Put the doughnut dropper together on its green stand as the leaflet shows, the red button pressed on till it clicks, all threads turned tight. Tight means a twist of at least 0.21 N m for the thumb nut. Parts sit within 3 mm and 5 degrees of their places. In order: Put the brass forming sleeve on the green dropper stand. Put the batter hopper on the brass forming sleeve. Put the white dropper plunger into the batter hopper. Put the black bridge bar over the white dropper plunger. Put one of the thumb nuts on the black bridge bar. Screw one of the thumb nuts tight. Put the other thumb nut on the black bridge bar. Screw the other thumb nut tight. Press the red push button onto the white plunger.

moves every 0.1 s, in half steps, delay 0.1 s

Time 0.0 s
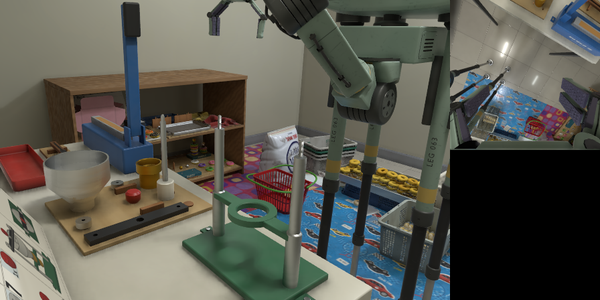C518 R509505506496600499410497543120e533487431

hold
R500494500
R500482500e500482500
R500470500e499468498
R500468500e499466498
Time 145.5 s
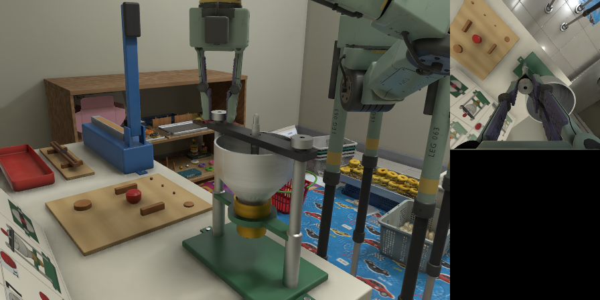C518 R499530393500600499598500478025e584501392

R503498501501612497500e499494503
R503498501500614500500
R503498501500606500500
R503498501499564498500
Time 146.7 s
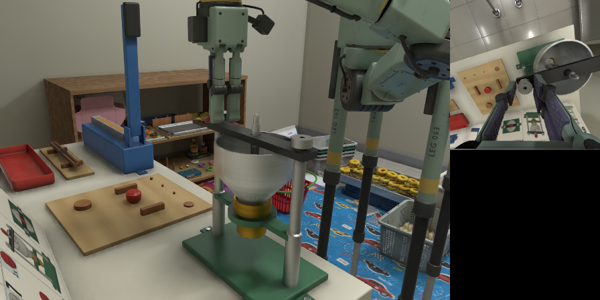C518 R500530393500600500545500411034e583503391

R500500500500392500500
R500500500500392500500
R500500500500390500500
R500500500498392501500
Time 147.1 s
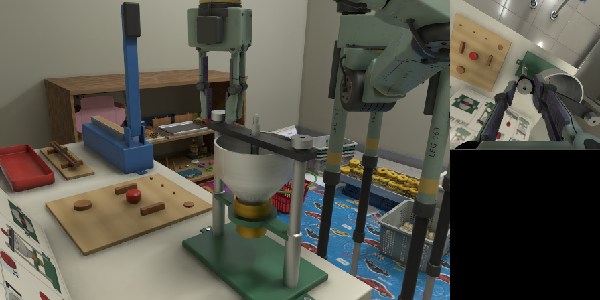C518 R500530393500600500595500470034e585497394

R500500500498394501500e507478510
R500500500501394502500e504490505
R498498501501390502500e502500499
R500500500500390500500e500500500
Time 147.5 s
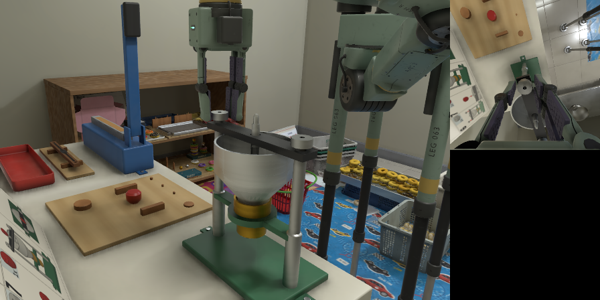C518 R500530393500600500588500547034e587492396

R500500500500392500500e500502500
R500500500500392500500e503500501
R500500500500392500500e499502498
R500500500498392501500e500500500
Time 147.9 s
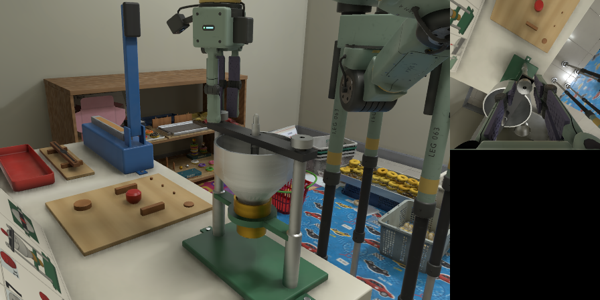C518 R500530393500600500528500596034e587492396

R500500500498392501500e502502499
R500500500500392500500e500498500
R500500500500390500500e502492504
R500500500500392500500e501498502
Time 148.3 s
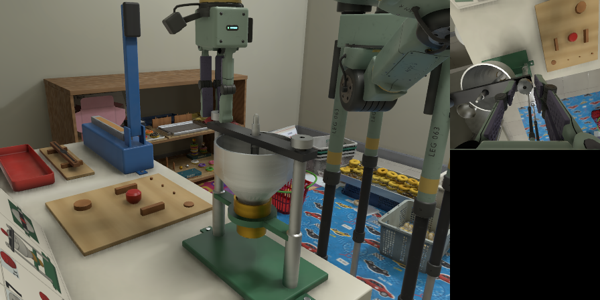C518 R500530393500600500451500587034e587492396

R500500500500392500500e501498502
R500500500500392500500e499502498
R500500500500392500500e501498502
R500500500500392500500e500502500
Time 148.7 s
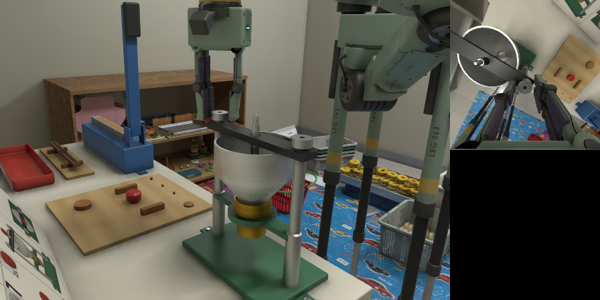C518 R500530394500600500403500525034e587492396

R500500500500394500500e501498502
R500500500500392500500e501502497
R500500500500390500500e500498500
R500500500500390500500e499502498
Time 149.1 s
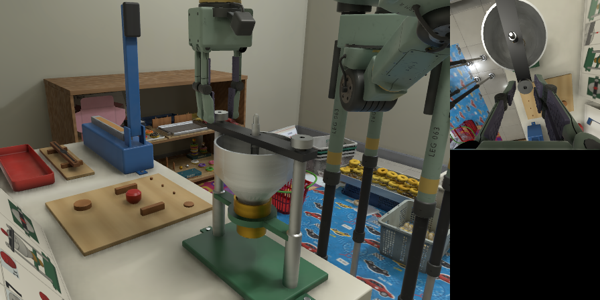C518 R500530393500600500414500448034e587492397

R500500500500398500500
R500500500500436500500
R500500500498476501500
R500500500
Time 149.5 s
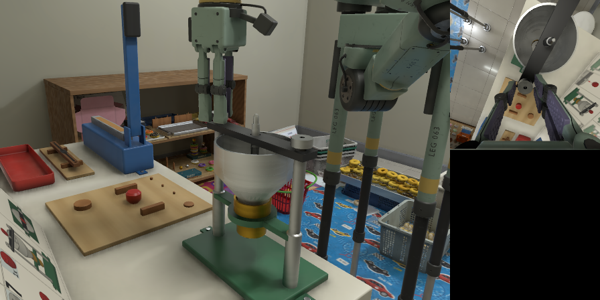C518 R500530394500600500457500410034e587490397

hold
R500500500502506499478
R500500500502528499500e494516492
R500500500500556500500
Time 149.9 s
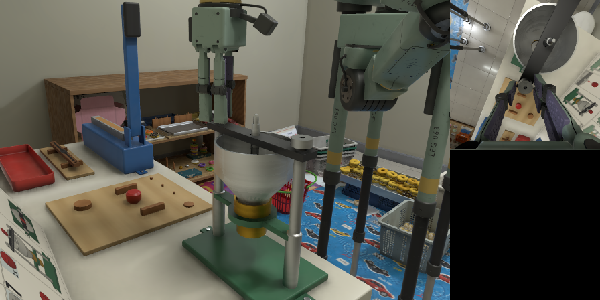C518 R500530394500600500454500411030e588490397

R500500500500584500500
R500500500500602500500
R500500500500610500500
R500500500500612500500e486536484
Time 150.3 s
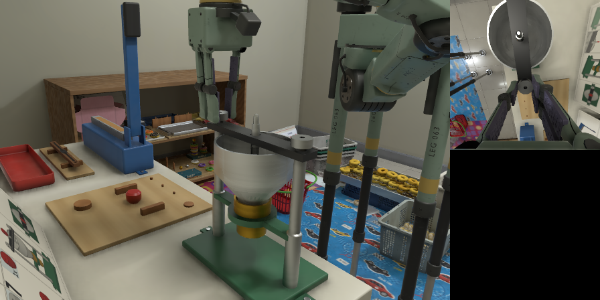C518 R500530393500600500410500456025e586495395

R500500500500614500500
R498500501500614500500e496512495
R498500501500610500500
R498500501500608500500e498500501
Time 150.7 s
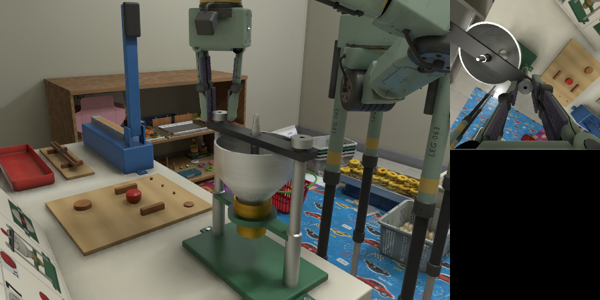C518 R500530393500600500407500536025e584501392

R498500501500582500500e502488505
R498500501500552500500
R499500503500540500500
R499500503500538500500
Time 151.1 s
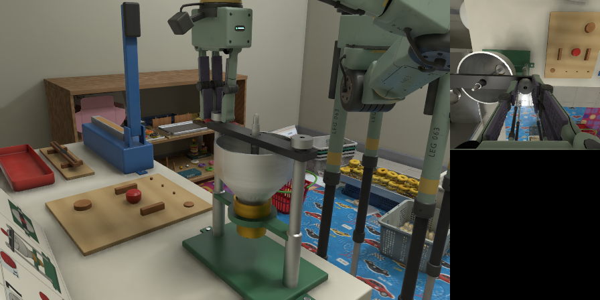C518 R500530393500600500439500579025e585500393

R499498503500536500500
R499498503500542500500e497500499
R499498503502568499500e502490504
R499498503501596497500e499492503
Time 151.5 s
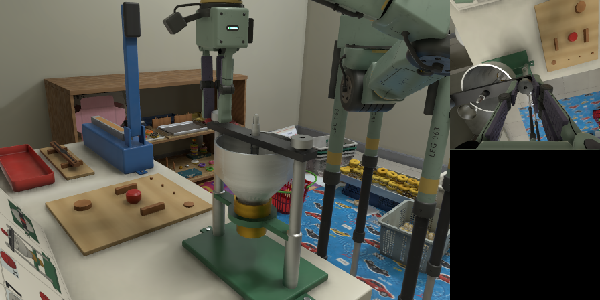C518 R500530393500600500467500594025e584502392

R499498503500608500500e502492504
R499498503500614500500
R499498503500612500500e501496502
R501498502500610500500
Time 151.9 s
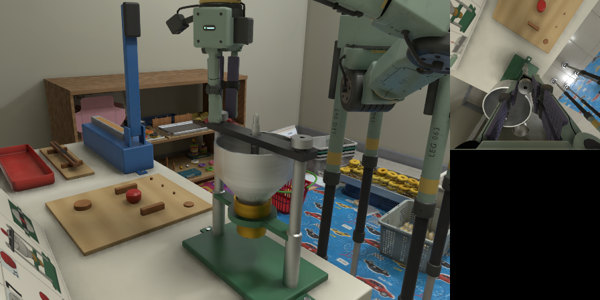C518 R500530393500600500544500590025e584501392

R501498502500612500500e501496502
R501498502502612499500e501494502
R501498502499614498500e500500500
R501498502499610498500e498498501
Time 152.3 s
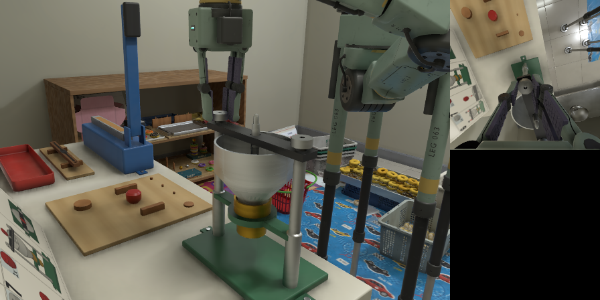C518 R499530393500600500596500528025e584500392

R501498502502612499500
R501498502502610499500e501496502
R503498501501614497500
R503498501499612498500e501496502
